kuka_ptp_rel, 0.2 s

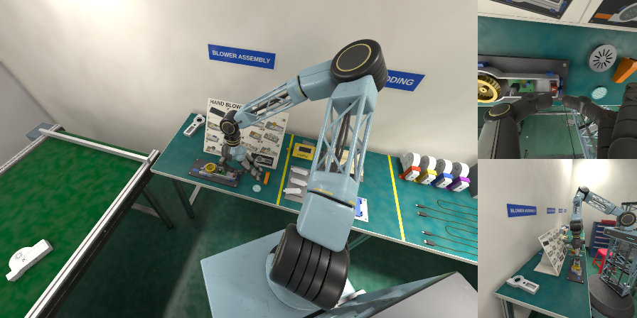R joints 46 61 58 118 119 -56 -4, 569 -2 878, -20 3 -98, -58 -81 9, 14, tips 0 -20 158, 30 122 159, 0 18 160, -30 120 161. Torso joints 570. Camera 12 178 1715, 59 -21 -78, -33 -94 0

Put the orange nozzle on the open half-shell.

PTP_REL {A1 2.98, A2 -2.78, A3 0.47, A4 2.48, A5 -1.10, A6 0.95, A7 -0.43}
